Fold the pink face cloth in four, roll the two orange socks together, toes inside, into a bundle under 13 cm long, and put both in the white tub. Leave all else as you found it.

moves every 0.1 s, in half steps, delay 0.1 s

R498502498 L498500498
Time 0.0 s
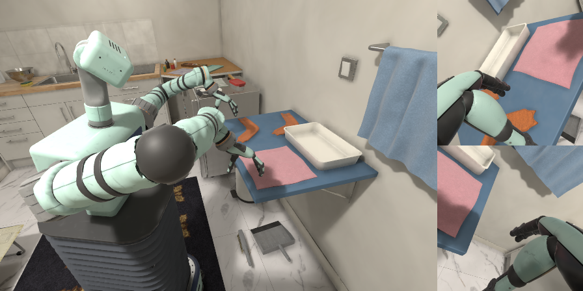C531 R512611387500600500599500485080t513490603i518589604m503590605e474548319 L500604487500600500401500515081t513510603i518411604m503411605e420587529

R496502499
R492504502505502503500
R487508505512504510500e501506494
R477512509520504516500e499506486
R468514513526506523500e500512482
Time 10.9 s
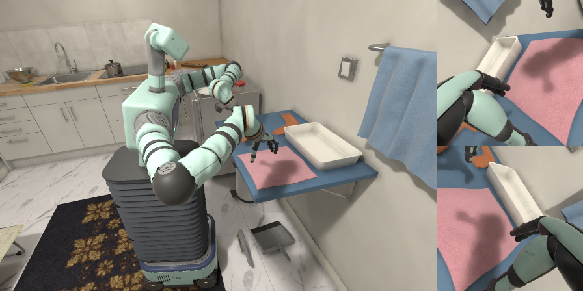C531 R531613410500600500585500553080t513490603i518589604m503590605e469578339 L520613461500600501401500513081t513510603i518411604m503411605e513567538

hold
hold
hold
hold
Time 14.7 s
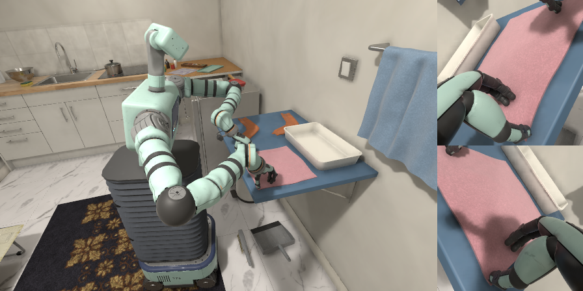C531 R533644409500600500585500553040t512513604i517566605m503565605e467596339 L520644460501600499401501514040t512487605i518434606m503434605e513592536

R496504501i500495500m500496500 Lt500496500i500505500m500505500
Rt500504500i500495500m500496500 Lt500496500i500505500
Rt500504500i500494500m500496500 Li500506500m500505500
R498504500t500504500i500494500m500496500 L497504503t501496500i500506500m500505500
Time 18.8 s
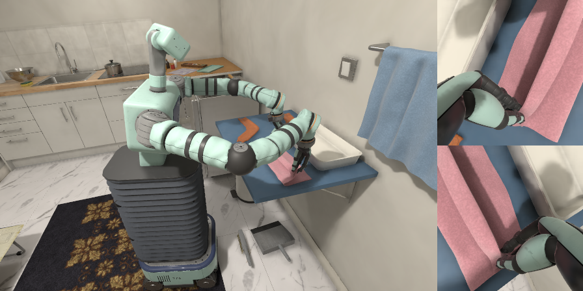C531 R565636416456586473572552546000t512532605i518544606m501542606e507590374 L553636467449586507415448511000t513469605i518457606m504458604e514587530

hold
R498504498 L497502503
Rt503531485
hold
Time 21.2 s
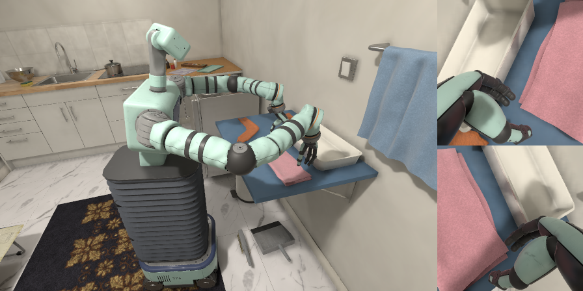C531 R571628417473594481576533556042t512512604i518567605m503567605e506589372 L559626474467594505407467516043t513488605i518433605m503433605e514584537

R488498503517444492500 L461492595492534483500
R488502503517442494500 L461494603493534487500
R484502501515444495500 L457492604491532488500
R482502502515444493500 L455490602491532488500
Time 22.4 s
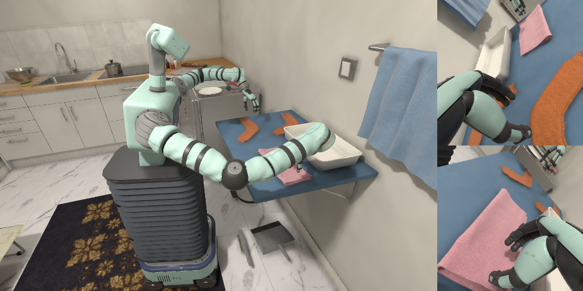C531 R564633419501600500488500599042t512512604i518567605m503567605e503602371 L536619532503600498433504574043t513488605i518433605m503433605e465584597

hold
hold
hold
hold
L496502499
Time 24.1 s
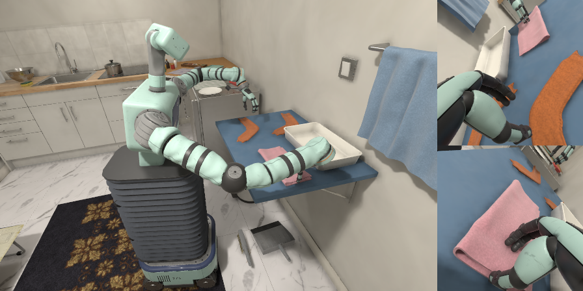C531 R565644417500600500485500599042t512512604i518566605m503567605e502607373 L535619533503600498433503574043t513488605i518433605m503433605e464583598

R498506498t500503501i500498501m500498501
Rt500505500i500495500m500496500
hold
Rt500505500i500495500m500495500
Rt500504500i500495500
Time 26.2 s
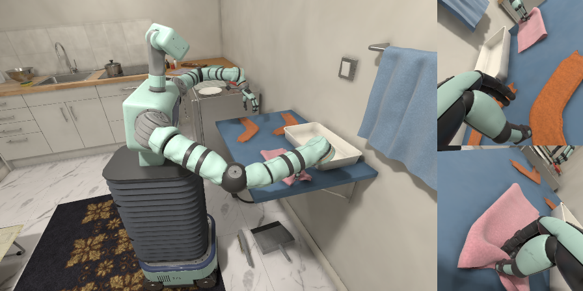C531 R565644417500600500485500599008t512528606i518549606m503547606e502607373 L536619533502600498433503574043t513488605i518433605m503433605e464583598

Rt503521492i499485495m501495496
Rt504530487i498480492m501492495
Rt505530486i498481490
R497504497i498482491
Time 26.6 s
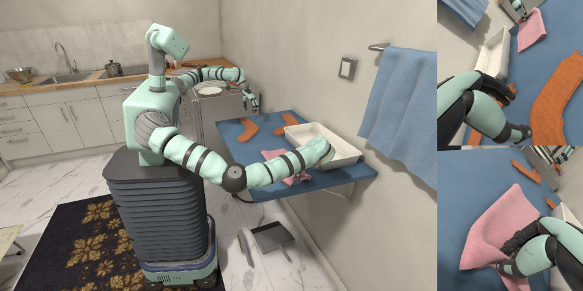C531 R565644417500600500485500599003t511530605i518544605m504545605e502607373 L536619533502600498433503574043t513488605i518433605m503433605e464583598

hold
hold
R494478511487500497500t505528487
R490452529474500495500
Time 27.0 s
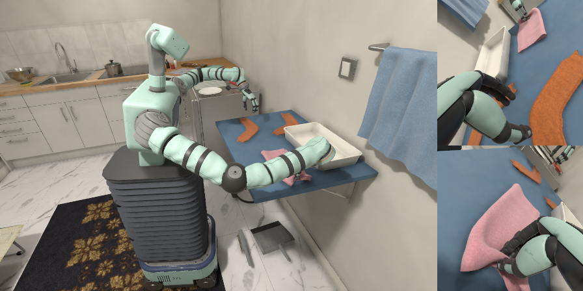C531 R565644417500600500485500599002t511530605i517544605m504545605e502607373 L536619533502600498433503574043t513488605i518433605m503433605e464583598

R486448548468500495500
R483454561464500494500
R481462570462500494500
R478474577462500494500
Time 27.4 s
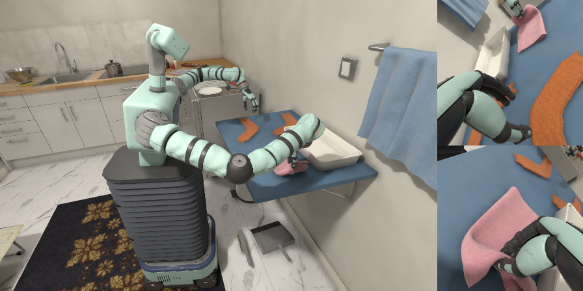C531 R563634426504597477485524596001t510530605i517544605m504545605e506598376 L536619533502600498433503574043t513488605i518433605m503433605e464583598

R478488578460500495500m500492496
R478502578460500495500
R479518574462500494500t506529487
R480528566464500494500m501492496
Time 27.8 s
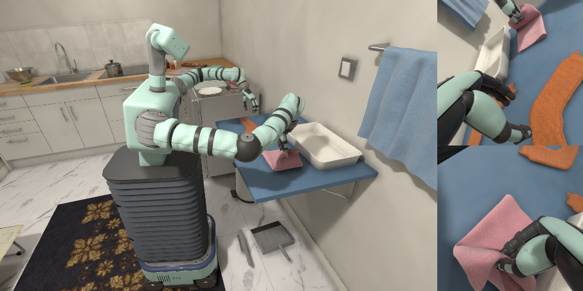C531 R559630442508585448487552584001t510530605i517543605m503545605e513590391 L536619533502600498433503574043t513488605i518433605m503433605e464583598

R483536553472500494500
R486538540481500496500t506529486
R493524522m501491496
R495508505498498498500
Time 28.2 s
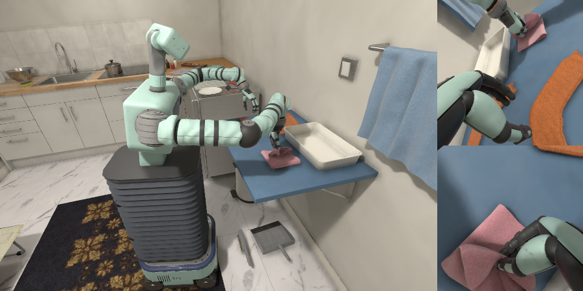C531 R556637454510571431489570570001t510530605i517543605m503545605e515589408 L536619533502600498433503574043t513488605i518433605m503433605e464583598

hold
hold
hold
hold
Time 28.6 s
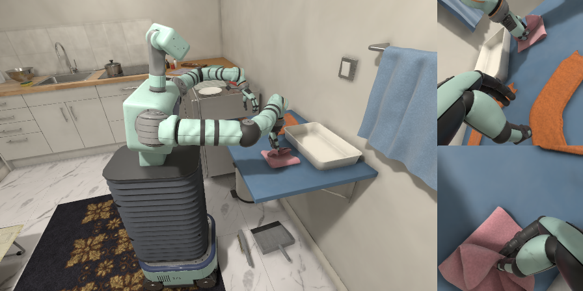C531 R555638455511570430489571569001t510530605i517543605m504544605e515590409 L536619533502600498433503574043t513488605i518433605m503433605e464583598

R500502498
hold
hold
R498502498
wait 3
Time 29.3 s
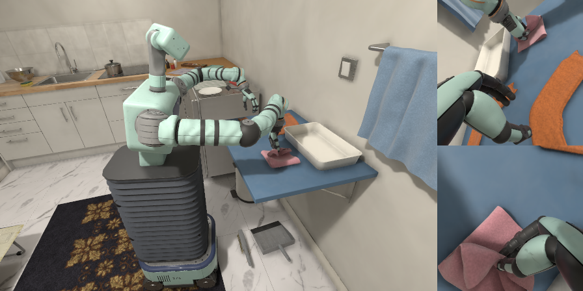C531 R556638455511570430489571569001t510530605i517543605m504545605e515590409 L536619533502600498433503574043t513488605i518433605m503433605e464583598

hold
R498500498 Lt500497500i500502500m500503500
R498500500t505522491i500489495m500496497 Lm500501500
Rt503505497i501503499m500506499 Lt501488498i500507499m500504499
Rt502492499i500513500m499513500 Lt500499500i500501500m500501500
R496500501t502489500i499515500m500513500 Lt500490498i500506499m500505499
Rt502488500i499514500m499511500 Lt499503501i500499501m500501501
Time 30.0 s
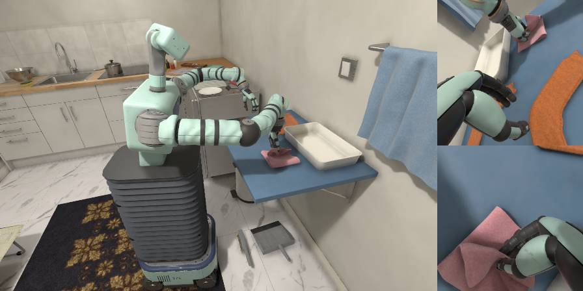C531 R556638455511570430489571569007t511530604i518548605m504550605e515590410 L536619533502600498433503574031t513481604i518438605m503436605e464583598

R496500501t501493500i500507500m500504500 Lm500501500
Rt500498500i500501500
R498500500
R497500503t500503500i501500500m500501500 L501502496
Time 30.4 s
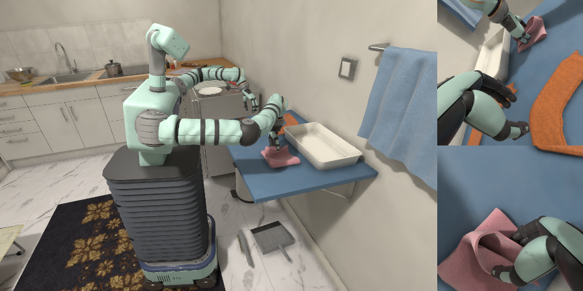C531 R555637456511570430489571569028t513519604i517560605m503559605e515590410 L536619533502600498433503574033t512483605i518437606m503438605e464583598

R495500505t500510499i500497500m500498500 L520502479500494500500
R496498509t501516496i500493498m500496499 L541502462500486500500
R492492530500502500500t501515496i499491498m500495499 L560502446500480500500
R487482552504502501500t501508498i500494499 L570502437500476500500
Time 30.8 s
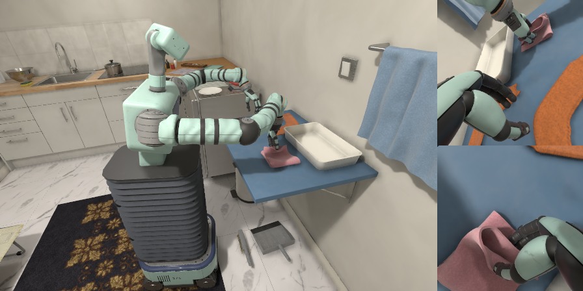C531 R555637458511570430489571569018t513527603i518557605m503558605e515589412 L540620529502600498430503571034t512484605i518437606m503438605e470586595

R489464554519502502500t500499501i500499500 L572500437500474500500
R492454539533506501500t499485504i500507502m500503501 L572500435500474500500
R500464508534524495500m500504501 L573500431502474500500
R508482482528542490500 L573500431502474498500
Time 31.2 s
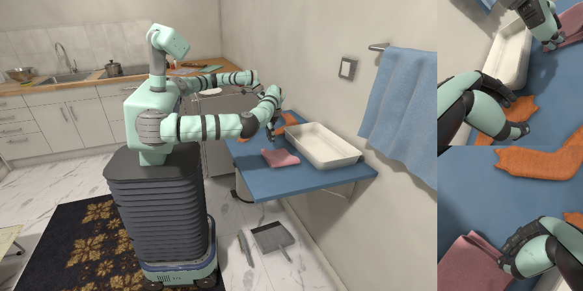C531 R553630469509579439490562578010t513531603i517553604m503555604e515586416 L556620516500600498418501557034t512484605i518437606m503438605e488591583

R513490468526548488500 L573502433502474498500
R515490464526548488500 L574504435500474498500
R515490458524548489500 L574502435500474498500
R516490453524550487500 L572500435502474498500
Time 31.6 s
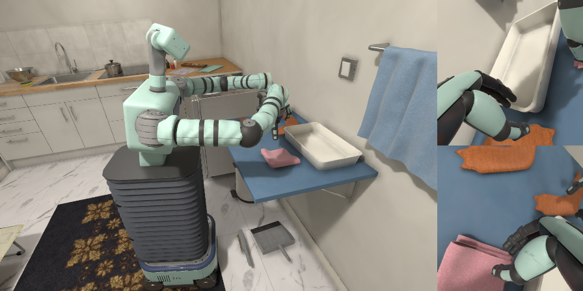C531 R556627464498590456523544587025t513520605i517558605m503559605e515587401 L573621501500600499408500540034t512484605i518437606m503438605e503592565

R518488451524550487500 L570500437502476498500
R517488449524548489500e482514438 L567502440502478498500
R517488449524548489500 L557502451500480498500
R518490451522550487500 L541502464500484498500
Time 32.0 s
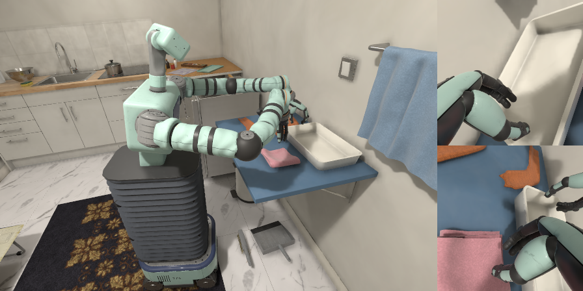C531 R560624454494596474558524577026t513520605i517558605m503559605e512589386 L589621488499600500403499523034t512484605i518437606m503438605e512589543

R516490453522548487500 L520502481
R515490456522546489500 L503500495
R513492464518538490500
R508494474513528493500
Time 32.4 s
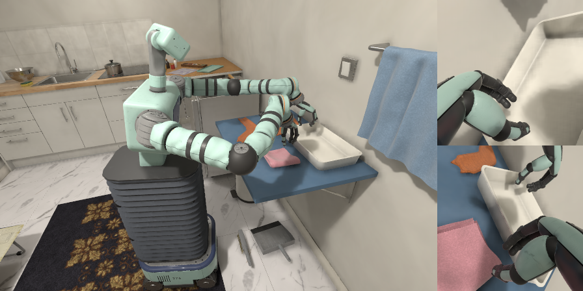C531 R564622444497600494585506553026t513520605i517558605m503559605e506590373 L595621483499600500401499516034t512484605i518437606m503438605e514587533

R503500485507516496500
hold
hold
R498500502
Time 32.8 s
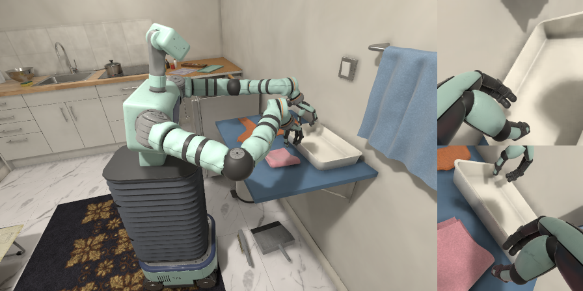C531 R566621441500600501591500541026t513520605i517558605m503559605e504591369 L595621483500600500401500516034t512484605i518437606m503438605e514587533

hold
hold
R497500503
L497500503
hold
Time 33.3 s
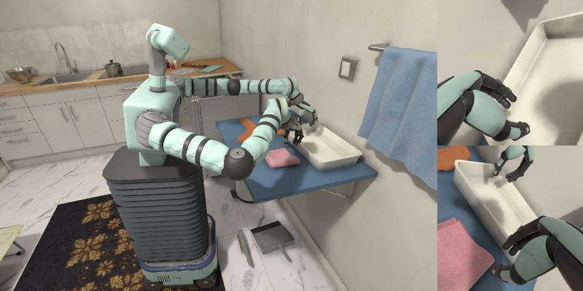C531 R566621441500600500591500541026t513520605i517558605m503559605e504591370 L595621483500600500401500516034t512484605i518437606m503438605e514587533

hold
hold
B501504503
B503515512
B505529524
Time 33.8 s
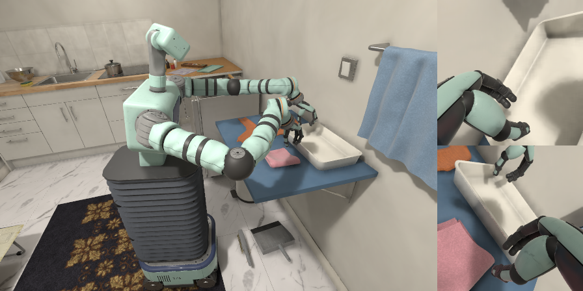C531 R566621441500600501591500542026t513520605i517558605m503559605e505591371 L595621484500600500401500516034t512484605i518437606m503438605e514587535

B507542534
B508551541
B509555543
B509553542
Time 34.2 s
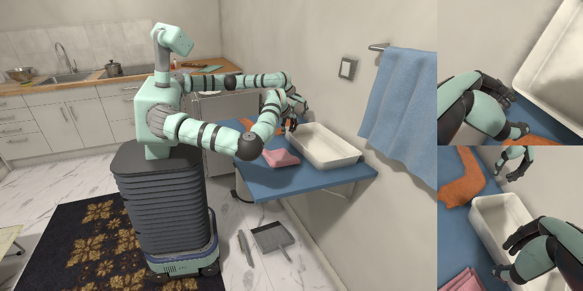C531 R570621474500600500586500550026t513520605i517558605m503559605e516591397 L595621519500600500400500506034t512484605i518437606m503438605e509588561

B507545537
B505533528
R496500491 B503519515
hold
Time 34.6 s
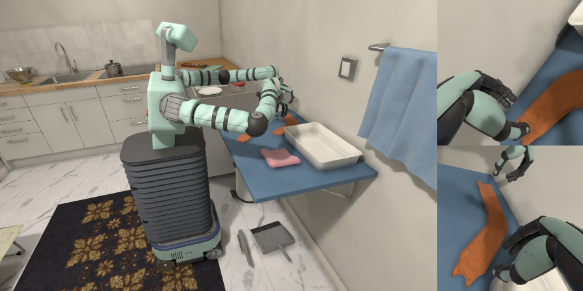C531 R571621511500600500580500559026t513520605i517558605m503559605e526591427 L591621558500600499400500496034t512484605i518437606m503438605e501587590

hold
hold
hold
hold
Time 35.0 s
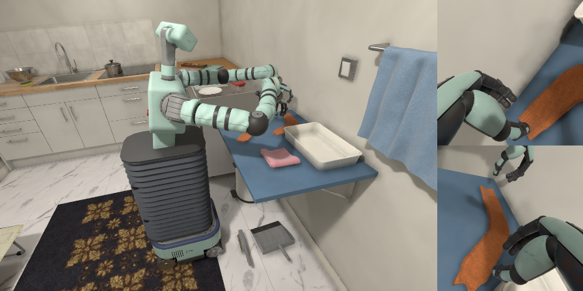C531 R571621512500600501580500560026t513520605i517558605m503559605e526591430 L591621559500600500400500495034t512484605i518437606m503438605e500587592

hold
L496500501
hold
hold
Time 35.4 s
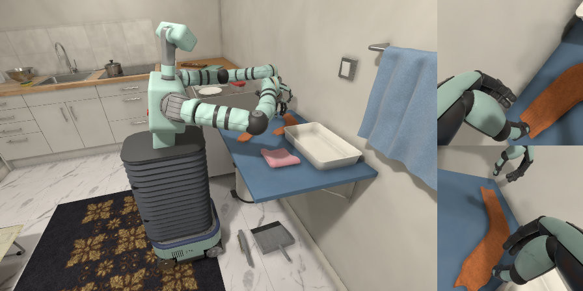C531 R571621513500600500580500560026t513520605i517558605m503559605e526591430 L590621560500600499400500495034t512484605i518437606m503438605e500587592

hold
R500526498 L509506502
R503552495500498500500 L519512502500498500500
R505564493 L525524501
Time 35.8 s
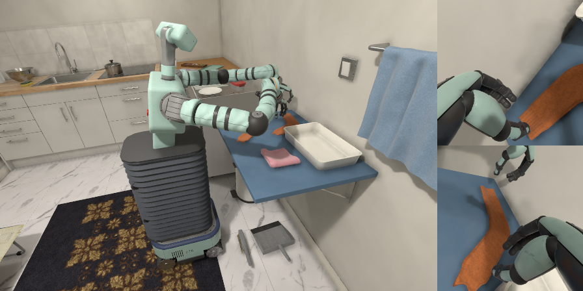C531 R571623512500600500580500560026t513520605i517558605m503559605e526592430 L592621560500600499400500495034t512484605i518437606m503438605e501587590

R503564493500498500500 L524536499502498498500
R501556496 L512552499502498498500
R500546498 L500562502
R496538501 L497566503
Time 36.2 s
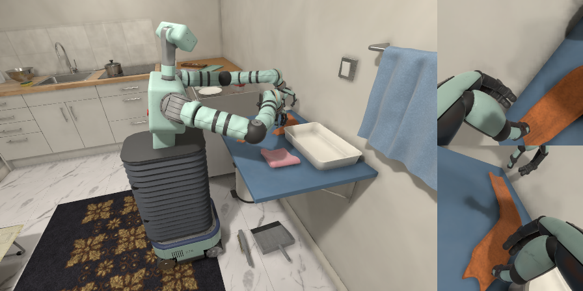C531 R573636511500600500579500561026t513520605i517558605m503559605e524600429 L597629560500600500400500493034t512484605i518437606m503438605e503589583

R496534501 L495566503
R498528500 L494554499
R498520500 L496540499
R498512500 L496520501
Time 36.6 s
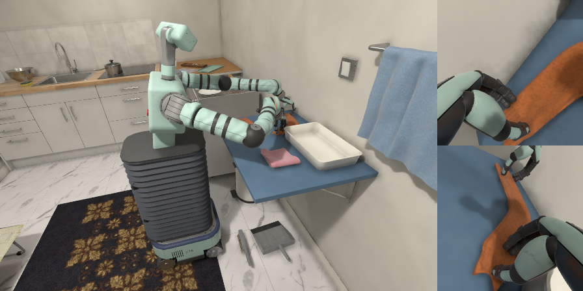C531 R572644511500600500579500561026t513520605i517558605m503559605e523604429 L597643560500600500400500493034t512484605i518437606m503438605e502595580

L494506501
hold
Ri501500500
Rt500504500i501497500m500498501 Lt501497500i500504500m500502501
R496506501t500507500i500495500m500496501 L494508501t500495500i500506500m500504500
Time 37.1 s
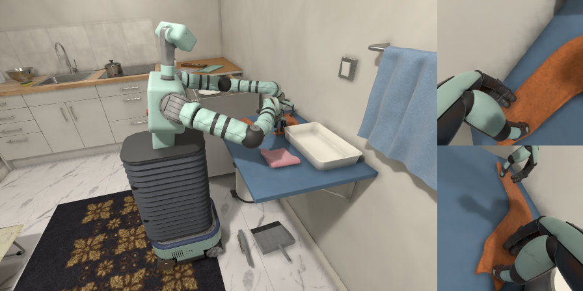C531 R572644511500600500579500561026t513520605i517558605m503559605e523604429 L597644560501600500400501493034t512484605i517437606m503438605e502596579

Rt500506500m500496500 Lm500505500
Rt500506500i500495500m500495500 Lt500495500i500506500m500505500
Rt500506500i500495500m500495500 Lt500495500i500507500m500505500
Ri500495500m500495500 Lt500495500i500507500m500505500
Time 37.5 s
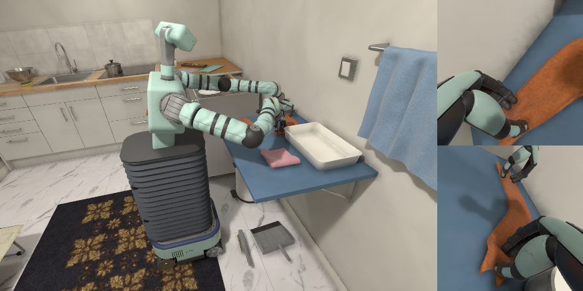C531 R572644511500600500579500561016t513526605i518554605m503555605e523604429 L597644560501600500400501493026t512480605i517441606m503442605e502596580

Rt500506500i500495500m500495500 L494508501t500495500i500507500m500505500
Rt500506500i500495500m500495500 Lt500495500i500507499m500505500
Rt500507499i500495500m500495500 Lt500495500i500507499m500505500
R496506501t500507500i500494500m500495500 Lt500494500i500507500m500505500
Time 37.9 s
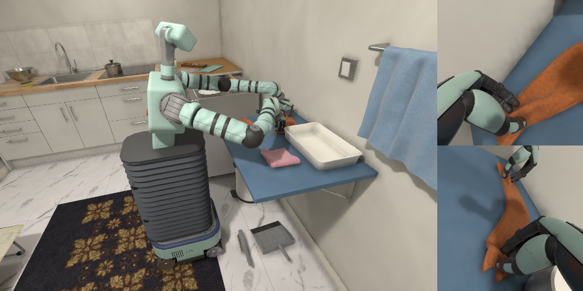C531 R572644511500600500579500561005t512531605i518548606m503549605e523604429 L596644560501600500400501493014t512475605i517448606m503448605e502597580

Rt500507500i500494500m500495500 Lt500494500i500505500m500505500
Rt500507499i500493499m500494500 Lt500494500i500506500m500505500
Ri500493498m500494500 Lt500493500i500507499m500505500
Rt501512497i499493498m500497499 Lt500493499i500507498m500505500
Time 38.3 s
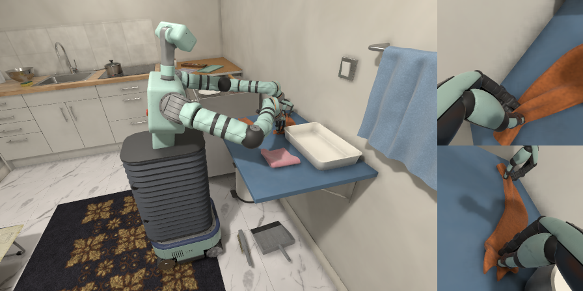C531 R572644511500600500579500561000t512534606i518544606m503545606e523604429 L596644560501600500400501493003t513470605i518455606m503454605e502596580

R498508500t502523492i498487495m500495497 Lt500495499m500506500
Rt504532486i497481491m501492495 Lt500497498i500502499m500506499
Rt505534483i498479489m501491494 Lt500490497i499505498m500503498
Rt506533484 Lt502479493i499511496m501505497
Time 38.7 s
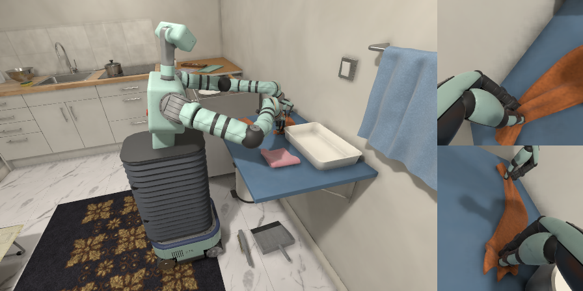C531 R572644511500600500579500561000t511536605i517543606m503544606e523604429 L596644560501600500400501493001t513470606i518457606m503457606e502596580

R496502501 L492504500t503470487i498518492m501507495
R490482502500498500500i497480490 L479484498500496502500t504467485i498520491m501509495
R487458505498496500500 L465460498i497520490
R480444504498494500500 L457444499500494500500e490480556
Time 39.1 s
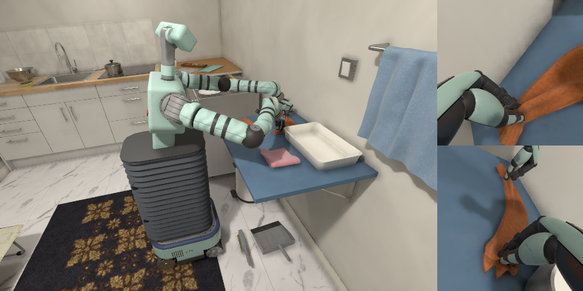C531 R571643511500600500579500562000t511538605i518542605m504545605e523604429 L595643560500600500400500492000t513468606i518457606m504458605e501597583

R480446504t505528486 L457444499m500509495
R486466503500498500500 L471464498
L487488499498498502500
hold
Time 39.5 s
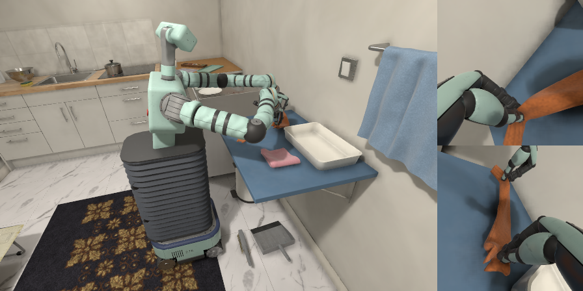C531 R568632512500600500577500564000t511541604i518539604m503546606e524598428 L587633559500600501401500489000t513467606i518456606m503459605e499594594

hold
hold
hold
R475498491500496500500 L466496495500496500500
